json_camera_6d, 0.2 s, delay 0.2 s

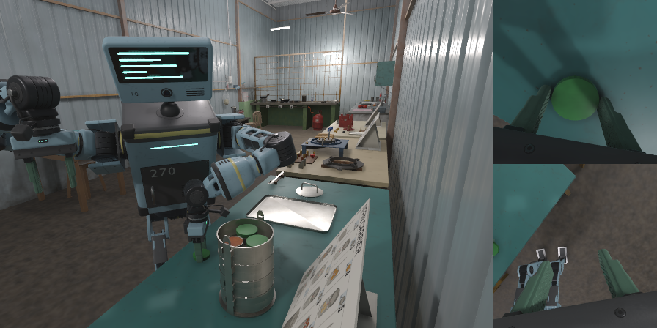R -444 49 630, 5 97 25, -89 15 -43, 57. L -147 288 883, 3 96 28, -1 28 -96, 59. Base. Camera 534, -3 -96 -28
{"right": {"position": [-0.444, 0.049, 0.630], "rotation": [0.455, 0.200, -0.868, -0.889, 0.155, -0.431], "gripper": 0.057}, "left": {"position": [-0.147, 0.288, 0.883], "rotation": [0.999, -0.030, -0.018, -0.008, 0.284, -0.959], "gripper": 0.059}, "base": [0.000, 0.000, 0.000]}

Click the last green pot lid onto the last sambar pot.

{"right": {"position": [-0.444, 0.049, 0.630], "rotation": [0.455, 0.200, -0.868, -0.889, 0.155, -0.431], "gripper": 0.057}, "left": {"position": [-0.147, 0.286, 0.882], "rotation": [0.999, -0.030, -0.018, -0.008, 0.284, -0.959], "gripper": 0.040}, "base": [0.000, 0.000, 0.000]}
